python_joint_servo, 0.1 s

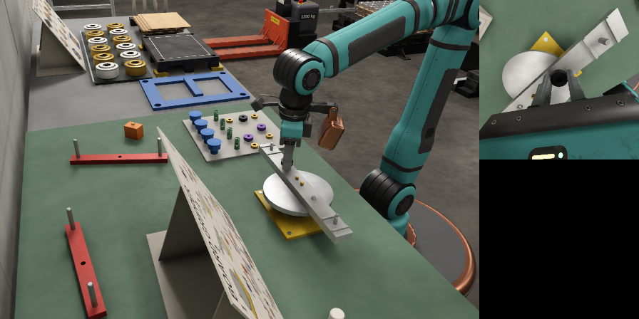R joints -10 -14 119 0 75 -140, 497 75 94, 0 0 -100, -50 -86 0, 28. Base. Camera 940 796 632, -34 -77 -54, -92 38 4
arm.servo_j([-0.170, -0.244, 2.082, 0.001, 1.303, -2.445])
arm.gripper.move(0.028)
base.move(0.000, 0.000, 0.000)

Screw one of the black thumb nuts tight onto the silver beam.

arm.servo_j([-0.171, -0.243, 2.085, 0.001, 1.300, -2.143])
arm.gripper.move(0.020)
base.move(0.000, 0.000, 0.001)
